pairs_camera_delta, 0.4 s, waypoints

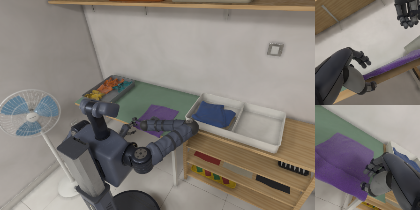R -28 156 1503, 7 55 83, 48 -75 46, 20, tips 15 29 124, 21 64 125, 4 65 125, -13 65 122, -28 67 109. L -181 187 1621, 70 -9 71, -14 95 26, 44, tips 15 -17 124, 24 -76 126, 6 -76 125, -10 -40 66, -21 -39 59. Base. Camera 1880, -9 -79 -60

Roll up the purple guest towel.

R: position x=-31 y=+46 z=-1 rotation rx=+24.7 ry=+4.9 rz=-12.1 grip=+1 thumb thumb_x=+0 thumb_y=+0 thumb_z=+0 index index_x=+0 index_y=+0 index_z=+0 middle middle_x=+1 middle_y=+0 middle_z=+0 ring ring_x=+0 ring_y=-1 ring_z=+0 little little_x=+0 little_y=+0 little_z=+0 | L: position x=+0 y=+0 z=+0 grip=+1 thumb thumb_x=+0 thumb_y=-1 thumb_z=+0 ring ring_x=+0 ring_y=+0 ring_z=+0 little little_x=+1 little_y=+0 little_z=+0 | base forward=+0 left=+0 turn_left=+0.0
